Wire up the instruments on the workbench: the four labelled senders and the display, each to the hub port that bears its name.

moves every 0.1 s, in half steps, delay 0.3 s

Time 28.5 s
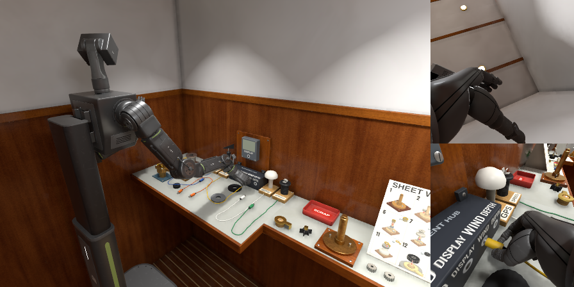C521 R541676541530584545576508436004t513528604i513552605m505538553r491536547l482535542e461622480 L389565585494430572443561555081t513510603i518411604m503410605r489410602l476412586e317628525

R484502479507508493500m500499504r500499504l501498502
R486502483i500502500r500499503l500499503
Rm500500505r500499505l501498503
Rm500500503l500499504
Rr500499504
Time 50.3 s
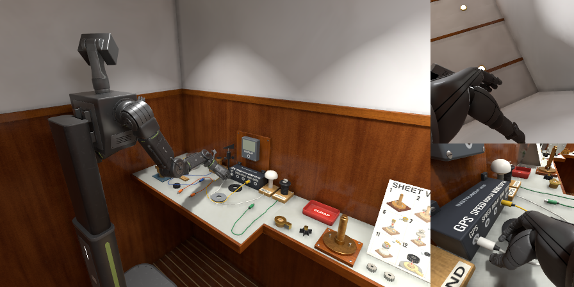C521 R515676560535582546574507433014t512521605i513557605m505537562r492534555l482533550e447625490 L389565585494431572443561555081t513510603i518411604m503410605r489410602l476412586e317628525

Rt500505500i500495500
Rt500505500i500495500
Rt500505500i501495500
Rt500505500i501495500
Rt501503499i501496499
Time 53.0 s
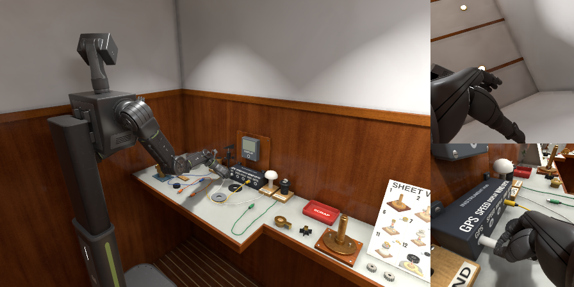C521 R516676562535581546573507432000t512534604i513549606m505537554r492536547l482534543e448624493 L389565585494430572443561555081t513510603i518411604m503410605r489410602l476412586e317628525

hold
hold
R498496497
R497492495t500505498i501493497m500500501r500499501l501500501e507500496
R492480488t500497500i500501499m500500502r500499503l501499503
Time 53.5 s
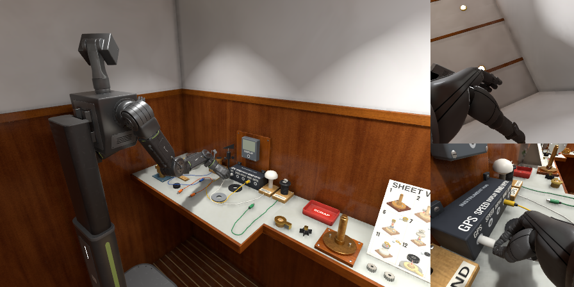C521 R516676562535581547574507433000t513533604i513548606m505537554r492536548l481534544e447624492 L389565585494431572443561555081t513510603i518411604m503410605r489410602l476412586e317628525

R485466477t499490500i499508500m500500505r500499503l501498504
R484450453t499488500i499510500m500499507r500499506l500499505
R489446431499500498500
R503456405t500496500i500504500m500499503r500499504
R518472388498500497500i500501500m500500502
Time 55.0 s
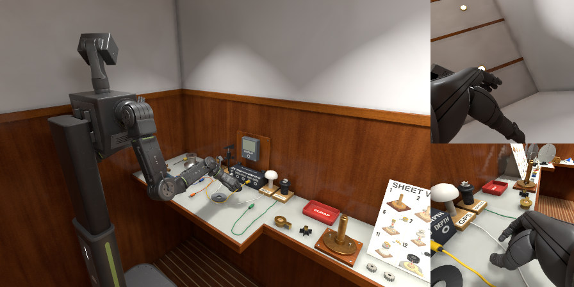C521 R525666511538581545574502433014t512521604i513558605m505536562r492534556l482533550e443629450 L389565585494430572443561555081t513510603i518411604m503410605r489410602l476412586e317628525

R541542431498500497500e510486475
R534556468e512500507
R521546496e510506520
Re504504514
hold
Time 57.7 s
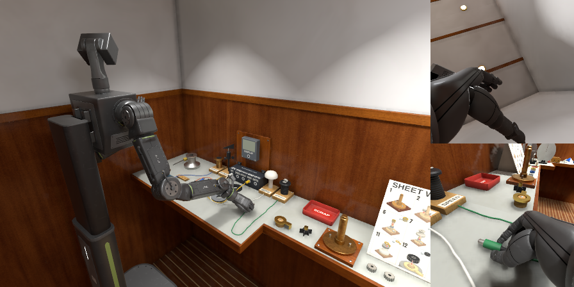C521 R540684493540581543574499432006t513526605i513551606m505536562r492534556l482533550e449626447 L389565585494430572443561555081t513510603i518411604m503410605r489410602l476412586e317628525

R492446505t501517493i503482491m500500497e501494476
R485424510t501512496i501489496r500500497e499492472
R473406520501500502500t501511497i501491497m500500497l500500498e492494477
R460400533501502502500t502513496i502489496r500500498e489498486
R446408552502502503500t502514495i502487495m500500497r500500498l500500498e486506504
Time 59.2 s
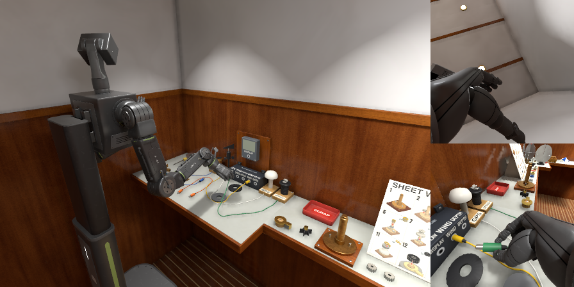C521 R516660530538581544571504430004t512527604i514549606m505538553r492534548l482535543e440631465 L389565585494431572443561555081t513510603i518411604m503410605r489410602l476412586e317628525

R525562575504500502500t500516495i502487495r500501499
R533550557t500516494i503484493
R533536543t500518493i503482492r500501500
R524520522i504481492
R513508508
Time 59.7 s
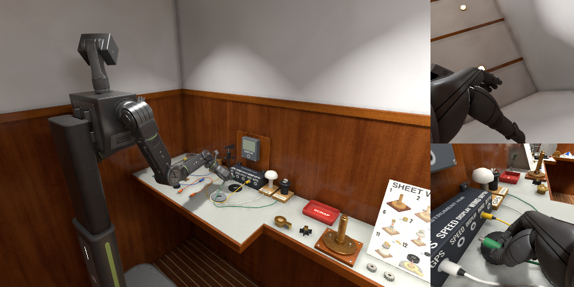C521 R518673548538581544570506429004t515527604i513549606m505538553r492536547l482535543e444629480 L389565585494431572443561555081t513510603i518411604m503410605r489410602l476412586e317628525

Rt501518493
Rt500513496i503487495m500500499
Rt499508498i501491497
R499498498498500501500
R500498500497494502500i501491497
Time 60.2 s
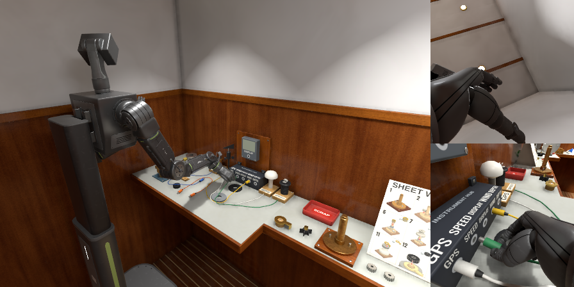C521 R522676552537581545571507429003t515528604i513549605m505538553r492536547l482535543e448626487 L389565585494431572443561555081t513510603i518411604m503410605r489410602l476412586e317628525

R503498501497488502500
R503498501498484504500
R504498499496484505500
R504498502
R507498507498494501500
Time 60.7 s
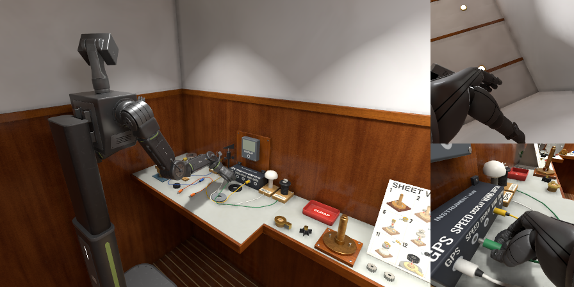C521 R523676553534582545573507432005t514527604i513549605m505538552r492536547l482535543e448626487 L389565585494431572443561555081t513510603i518411604m503410605r489410602l476412586e317628525

R509498511
R509498511
R507498507
Rt502510497i502490497
Rt503512496i502488496
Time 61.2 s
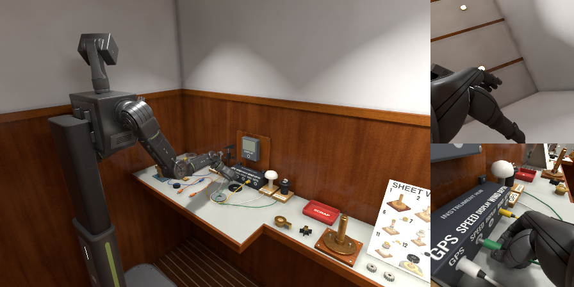C521 R524676554530584546577507437005t513527604i513549605m505538552r492536547l482535543e450625488 L389565585494431572443561555081t513510603i518411604m503410605r489410602l476412586e317628525

Rt504514495i502486495
Rt504515495i503484494
R499498503t505517494i504481492
R496498498t505518493i504480491
R492498495i504480492
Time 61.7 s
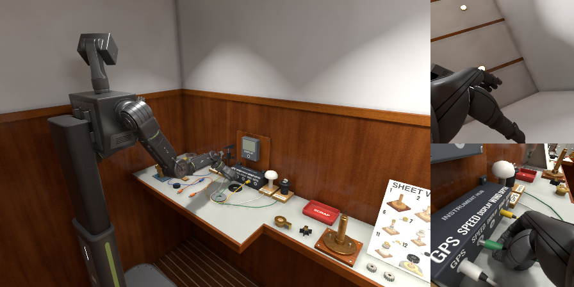C521 R525676554530584546577507437003t512528604i513550606m505538552r492536547l482535543e451624488 L389565585494430572443561555081t513510603i518411604m503410605r489410602l476412586e317628525

R490500492
R490500492t503515495i503484494
Rt501509497i502489496
R496498493t500507498i501491497
Rt500508498
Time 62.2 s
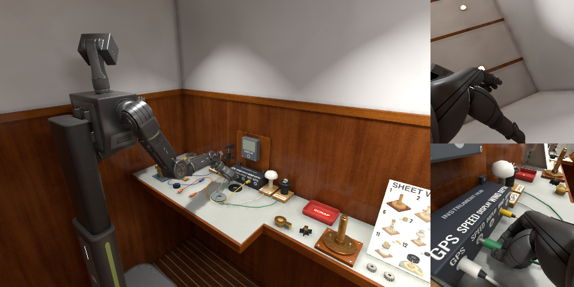C521 R524676554530584546577507437003t515528604i513550606m505538552r492536547l482535543e450625487 L389565585494431572443561555081t513510603i518411604m503410605r489410602l476412586e317628525

hold
hold
R500498500498504501500
R500496500497508502500
R501496502
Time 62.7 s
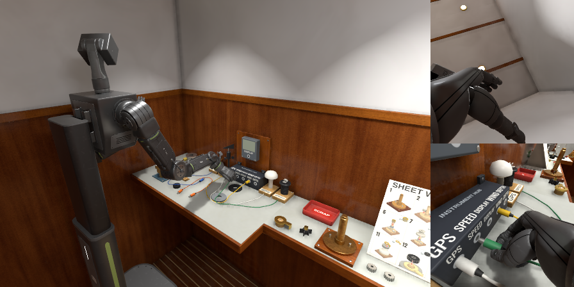C521 R523676553530584546577507437005t514527604i513550606m505538552r492536547l482535543e449626486 L389565585494430572443561555081t513510603i518411604m503410605r489410602l476412586e317628525

R503498505
R508498509
R511498510
R507498507
hold
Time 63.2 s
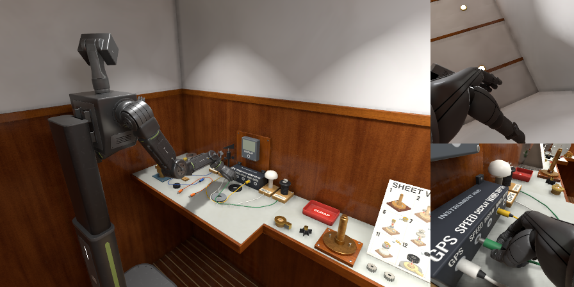C521 R524676554531585543575507434005t514527604i513550606m505538552r492536547l482535543e450625488 L389565585494431572443561555081t513510603i518411604m503410605r489410602l476412586e317628525

Rt501510497i501490497
Rt502512496i502488496
Rt502514496i503486495
Rt502517494i503482493
R502498503t503520492i504478490
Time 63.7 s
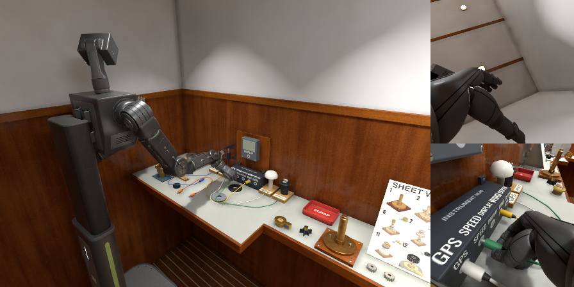C521 R525676555531585543575507434004t513527604i513550606m505538552r492536547l482535543e451623490 L389565585494430572443561555081t513510603i518411604m503410605r489410602l476412586e317628525

R504496507t503521491i505477489
R505496508
R505496508
R504498507
hold
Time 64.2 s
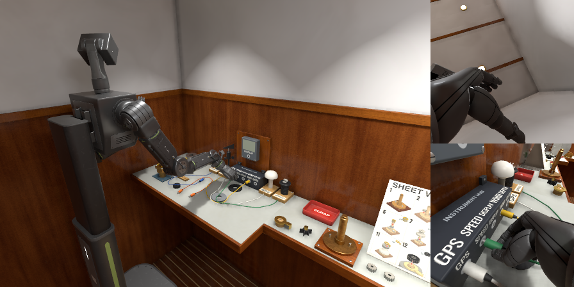C521 R525676555531585543575507434003t513528604i513549606m505538552r492536547l482535543e452623491 L389565585494430572443561555081t513510603i518411604m503410605r489410602l476412586e317628525

hold
R503498508t504524489i505474487
R505498511t505531484i507467481
R506498513t506532483i508466479
R507498514
R507498514
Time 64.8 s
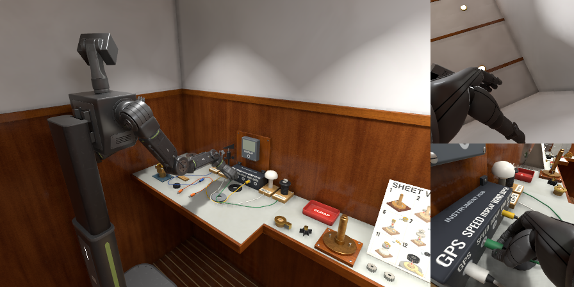C521 R526676556531585543575507434003t513529604i513550606m505538552r492536547l482535543e452622492 L389565585494430572443561555081t513510603i518411604m503410605r489410602l476412586e317628525

R507496514
hold
hold
R506496513
hold
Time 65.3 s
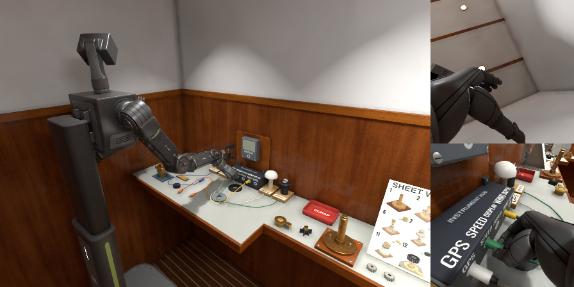C521 R527676557531585543575507434002t512529603i513550606m505538552r492536547l482535543e453621494 L389565584494430572443561555081t513510603i518411604m503410605r489410602l476412586e317628525

hold
R502498503t507525488i506472485
R498498497t506519492i504477489
R496498493t506515494i504481492
R493498493t505512496i503484494
Rt503510497i502486495
Rt502509498i502488496
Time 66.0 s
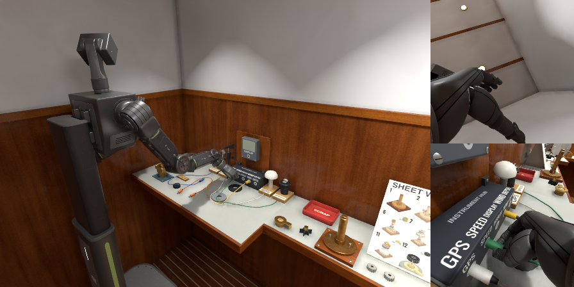C521 R526676557531585543575507434003t513529604i513550606m505538552r492536547l482535543e452622493 L389565585494430572443561555081t513510603i518411604m503410605r489410602l476412586e317628525

R495496496t501508498i501489496
Ri501490497
Rt501508498i501491497
Rt501506499i501493498
R498496497t500502499i500497499
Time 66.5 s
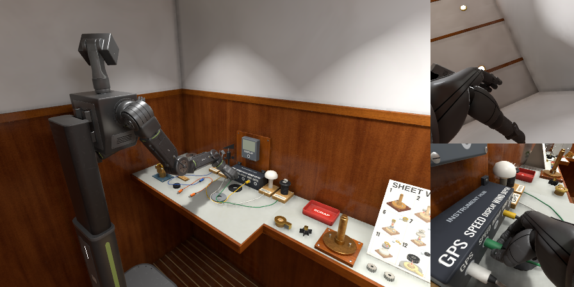C521 R526676556531585544575507434004t514527604i513550606m505538552r492536547l482535543e452623492 L389565585494431572443561555081t513510603i518411604m503410605r489410602l476412586e317628525

R498492497t500499500i500501500
R493482490t500499500i500501500
R486468483t500498500i500502500e495510474
R470454476t500497500i500502500
R450446475501500497500t499494500i499507500m500499504r500498502l500500502
R421454482501498494500t499496500m500499503r500497503l500499503
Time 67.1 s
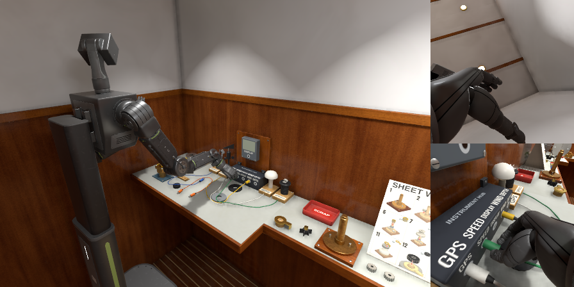C521 R525674555531585544575507434006t515526605i513551606m505538552r492536547l482535543e451623491 L389565585494430572443561555081t513510603i518411604m503410605r489410602l476412586e317628525

R396468491503498493500t499498500i500504499m500499506r500500504l500498505
R381484501503498493500t499500500m500500504r500500504l500499503
R377494506503498491500t499500500l500500503
R378500510503498491500m500500502
R376504511503498491500m500500502r500500502e431512483
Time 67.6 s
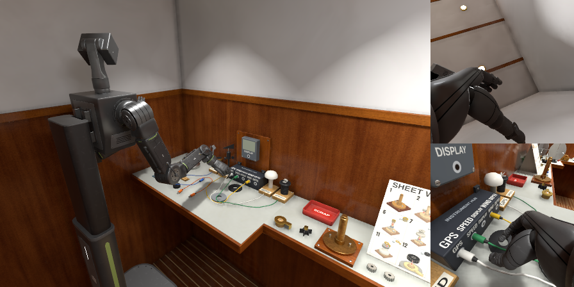C521 R511665552533583545576505435014t514521605i513558605m505536557r492534551l482533547e443628482 L389565585494430572443561555081t513510603i518411604m503410605r489410602l476412586e317628525

R376504511505498492500m500500502e427508488
R379506512505498492500m500500502r500500502l501500501e422502491
R386514515503498493500m500500502e428498499
R398528519503498493500e447496506
R433546525l500499501e487498513
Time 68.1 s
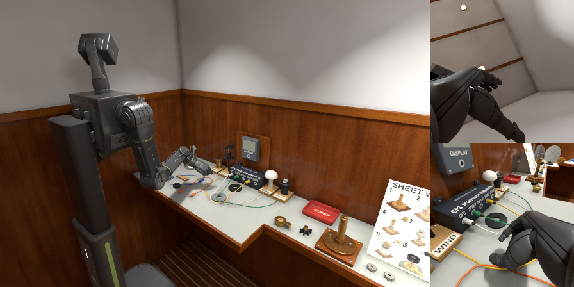C521 R482665555538579548577502436014t513521605i513558605m505536561r492534554l482533549e423632477 L389565585494430572443561555081t513510603i518411604m503410605r489410602l476412586e317628525

R470556524502500496500e520498520
R496544517e531498518
hold
hold
hold
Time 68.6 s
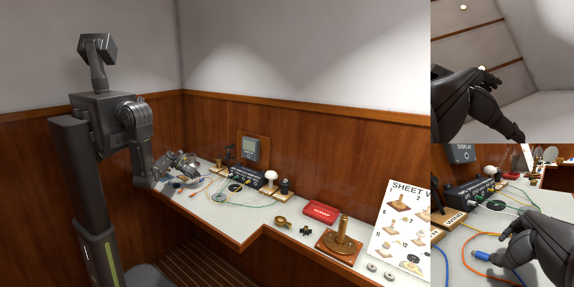C521 R469673559541577549577499437014t513521605i513558605m505536562r492534555l482533550e419631479 L389565585494431572443561555081t513510603i518411604m503410605r489410602l476412586e317628525

hold
R509516511e519498514
R519534521500498500500e536496526
R522544524e547494532
R518540517e544492527
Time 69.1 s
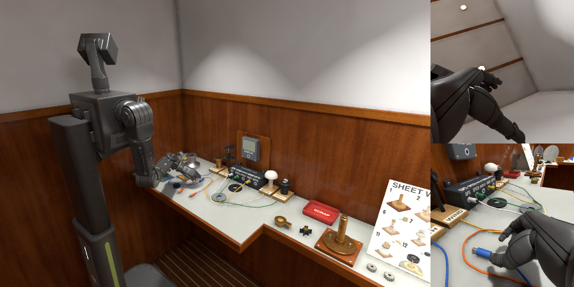C521 R469675560541577549577499437014t513521605i513558605m505536562r492534555l482532551e421631480 L389565585494431572443561555081t513510603i518411604m503410605r489410602l476412586e317628525

R510532508e534494519
R504524502e524496511
R501514497e512498504
hold
R501502497
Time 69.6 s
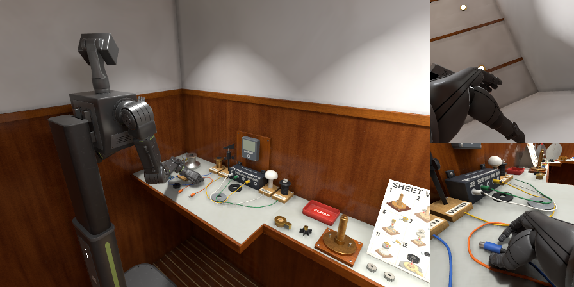C521 R473683564541577549578499437014t513521605i513558605m505536562r492534555l482532551e429630486 L389565585494431572443561555081t513510603i518411604m503410605r489410602l476412586e317628525

hold
Rt498500500
Rt499503500i500498500
R502500499498500501500t499505500i500496500
Re509498503
R501500497498500501500t499505500i500496500
Rt498505500i500496500
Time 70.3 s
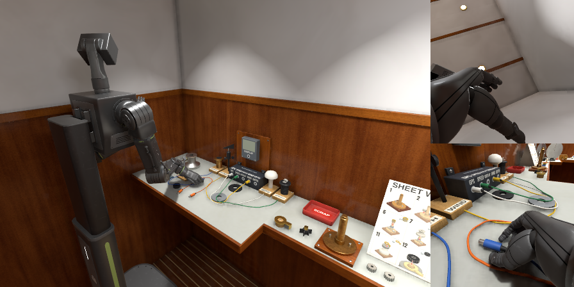C521 R473684564540577549578500437013t514521605i513557605m505536562r492534555l482532551e431630486 L389565585494431572443561555081t513510603i518411604m503410605r489410602l476412586e317628525

Rt498505499i500496500
R499498498t498506499i500496500
R498484497t499502499i500499499
R495466496502498499500t500508497i501492497m500500499r500500499l500500499e482506483
R488440489507494496500t501515495i502485495m500500497r500500497l501500498e467512464
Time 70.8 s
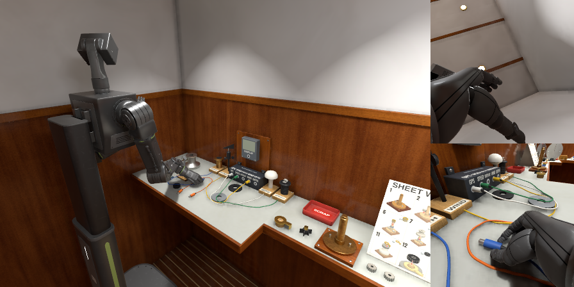C521 R473684564540578549578499437005t514527605i513553605m505536562r492534555l482532551e432629486 L389565585494431572443561555081t513510603i518411604m503410605r489410602l476412586e317628525

R480418480511492491500t501511497i502490497e455514446
R468402466516490487500t501512496i502489496m500500497l501500498e451514429
R458392458518488484500t501514495i502487495m500500497r500500498l501500498e452512419
R456386455521488484500t502516494i502485494r500500498e449506418
R464380459521486484500t502517494i503483494m500500497r500500498l500500498e449502428
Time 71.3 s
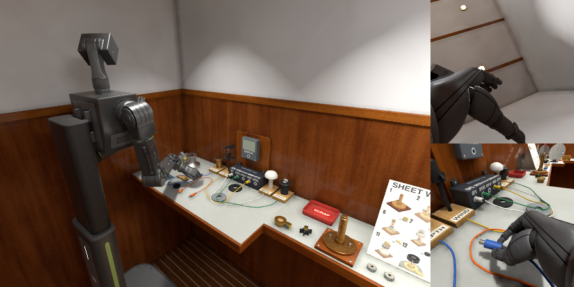C521 R470671562540574554581500441003t513529604i513551605m506536559r492534553l483532548e425632478 L389565585494430572443561555081t513510603i518411604m503410605r489410602l476412586e317628525

R480374470522486486500t502518493i503483493r500500498l500500498e454498444
R499372479521488484500m500500497r500500498l500500498e472498461
R512370490522488486500r500500498l500500498e482496480
R526370495520490487500
R539374494m500501499r499501499l500501499
